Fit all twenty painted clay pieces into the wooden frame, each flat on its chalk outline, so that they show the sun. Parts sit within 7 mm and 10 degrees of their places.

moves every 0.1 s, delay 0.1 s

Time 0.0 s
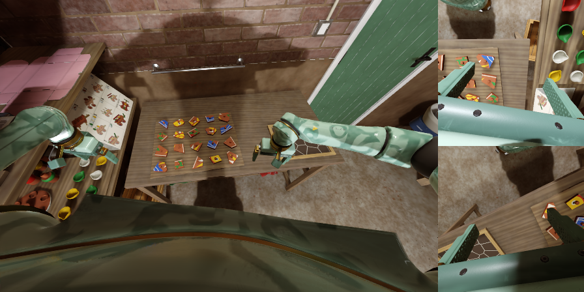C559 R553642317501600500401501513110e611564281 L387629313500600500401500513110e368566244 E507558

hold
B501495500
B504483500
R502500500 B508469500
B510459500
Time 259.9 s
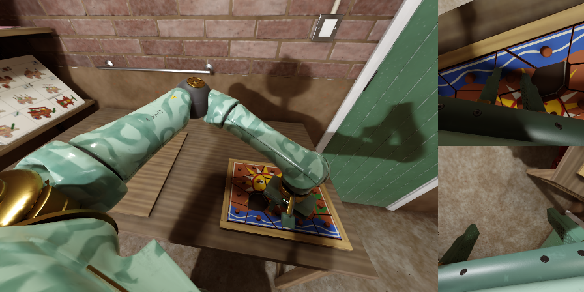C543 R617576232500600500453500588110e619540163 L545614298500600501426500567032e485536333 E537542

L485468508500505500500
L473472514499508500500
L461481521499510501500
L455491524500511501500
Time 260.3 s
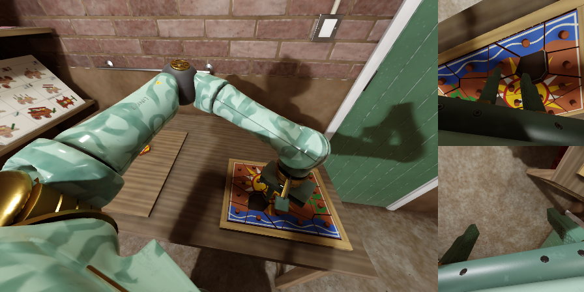C543 R617576232500600500453500588110e619540163 L537602303501600500432500573032e471529338 E537542

L453497525500511500500
L453500526500511500500
L452501526500511501500
L452501525500511501500
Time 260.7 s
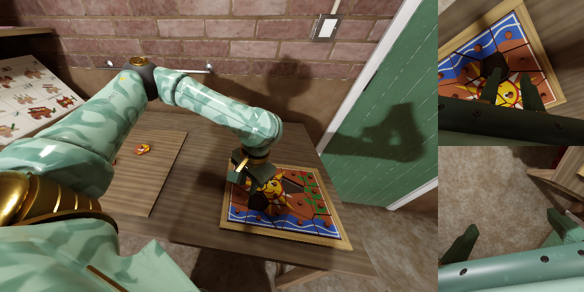C543 R617576232500600500453500588110e619540163 L517600314501600500445501584032e447531341 E537542

L452501525500511501500
L453501526500511501500
L453501526501511501500
L452501526501511501500
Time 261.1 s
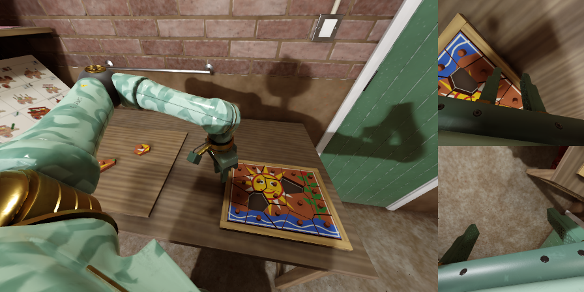C543 R617576232500600500453500588110e619540163 L497600326501600500460501591032e422536336 E537542

L452501526500511501500
L452500526500511501500
L453500526500511500500
L453501526501511500500
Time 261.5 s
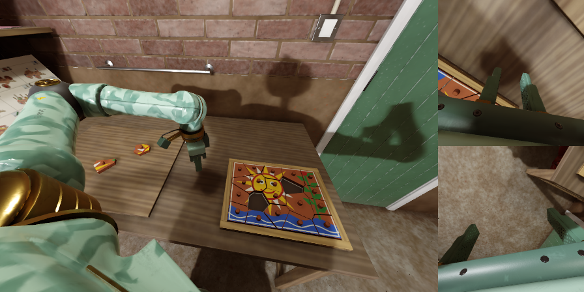C543 R617576232500600500453500588110e619540163 L477600337501600500475501597032e402540326 E537542

L452501526501511501500
L452500526501511501500
L453500526500511501500
L453500526500511501500
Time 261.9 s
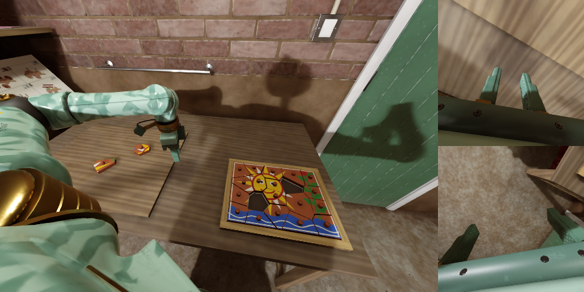C543 R617576232500600500453500588110e619540163 L457601349501600500492500600032e391543314 E537542

L453501526501511501500
L452501526501511500500
L452500526501511500500
L453500526501511501500e494505491
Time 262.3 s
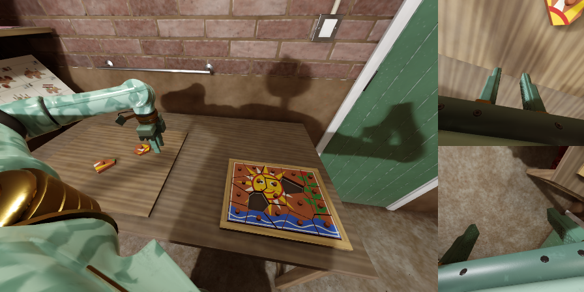C543 R617576232500600500453500588110e619540163 L437601360501600499509501600032e385544307 E537542

Re500503501 L454501526501511501500e497506495
L458502524501511501500
L463503521501511501500
L473507514501509501500
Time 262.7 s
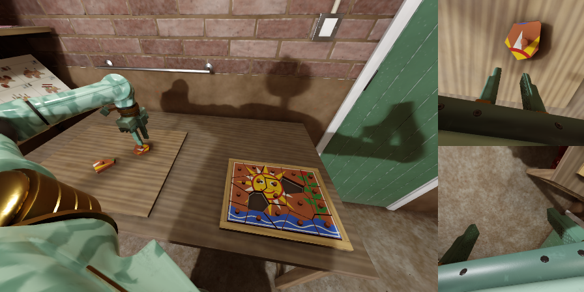C543 R617575232500600500453500588110e620541163 L418601371500600500525500597032e384545306 E537542

L484508509501507501500
L492505505
L497501502500501500500
hold
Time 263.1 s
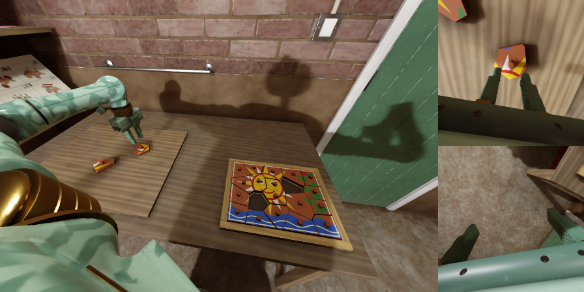C543 R617575232500600500453500588110e620541163 L412603374500600500533500594032e385545307 E537542

hold
L499507500
L498515500
L498519500
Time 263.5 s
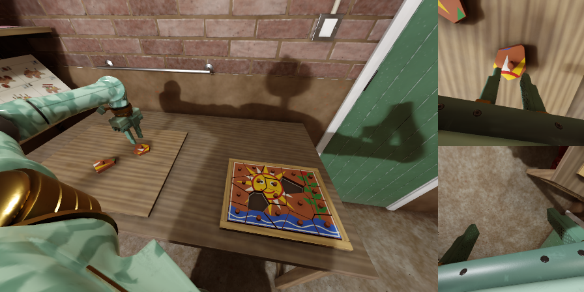C543 R617575232500600500453500588110e620541163 L412606374500600500533500594032e385545307 E537542

L499518500
L500514499
L500510499
L500506499
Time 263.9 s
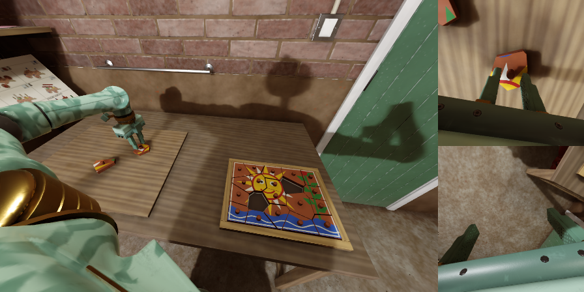C543 R617575232500600500453500588110e620541163 L412613374500600500533500594032e385545307 E537542

L500503500
L500501500
hold
hold
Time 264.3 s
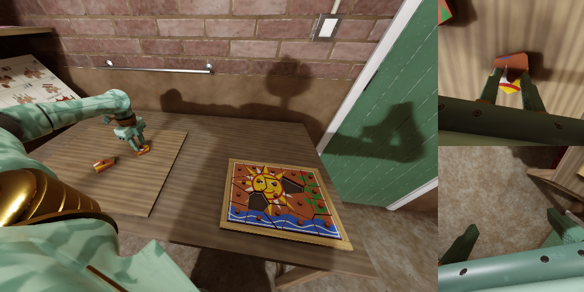C543 R617575232500600500453500588110e620541163 L412614374500600500533500594032e385545308 E537542

L500499500500500500468
hold
hold
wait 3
L500491499
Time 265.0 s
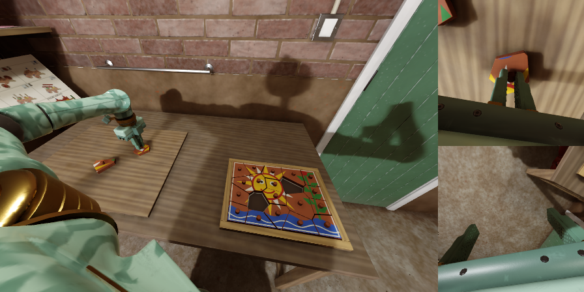C543 R617575232500600500453500588110e620541163 L412614374500600499533501594012e385545308 E537542

L502481498
L511475493500497500500
L523474487500494500500
L535481481500491500500
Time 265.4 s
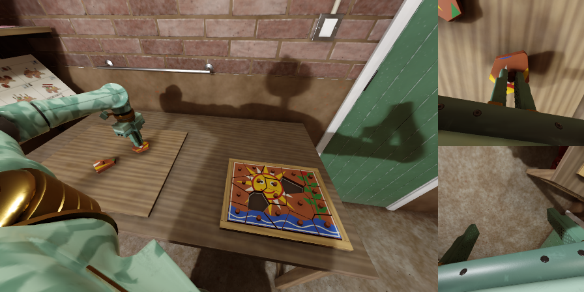C543 R617575232500600500453500588110e620541163 L415606372500600500530500595012e384544306 E537542

L544490477499489500500e502501503
Re500497500 L548496475499488500500
L549498475499488500500
L548499474499487499500
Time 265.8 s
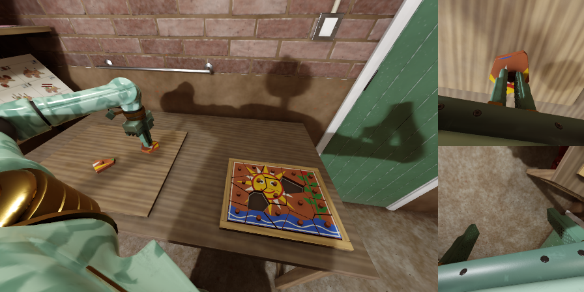C543 R617575232500600500453500588110e619539162 L434602362499600501515499599012e386543308 E537542

L548500474499487499500
L549500475499488500500
L549500474499488500500
L549500474500488499500e522495525
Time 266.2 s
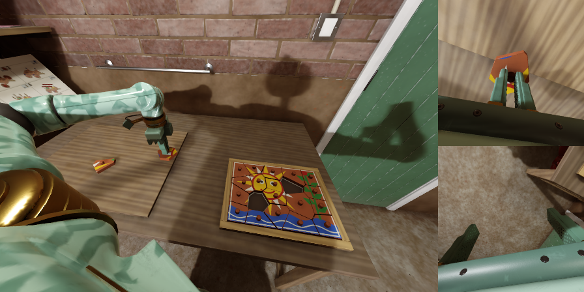C543 R617575232500600500453500588110e619540162 L454602351499600500496500600012e392542316 E537542

L548500474500488499500e528491527
L548499474499487500500
L548500475499487500500
L548500475500488499500
